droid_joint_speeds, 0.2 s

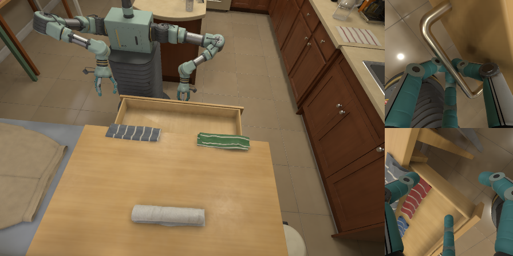R joints 121 22 -115 127 -131 84 84, 488 -73 933, 53 0 -85, -85 0 -53, 97, tips 0 -56 147, 49 28 147, -49 28 147. L joints 94 90 -123 140 -157 67 46, 360 392 758, 46 0 -89, 89 -1 46, 0, tips 0 12 145, 5 0 142, -5 1 142. Torso joints 258. Base. Camera 1338 453 1848, -58 2 -82, -7 99 7

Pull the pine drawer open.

[-0.08, 0.01, -0.04, -0.17, 0.04, -0.09, -0.13, 0.32, 0.000, 0.000, 0.000, 0.000, 0.000, 0.000, 0.000, 0.000, 0.000, 0.00, -0.15, -0.01, -0.13, 0.08, -0.03, 0.03, 0.89, 0.000, 0.000, 0.000, 0.000, 0.000, 0.000, 0.000, 0.000, 0.000, 0.000, -0.099, 0.000, 0.00]
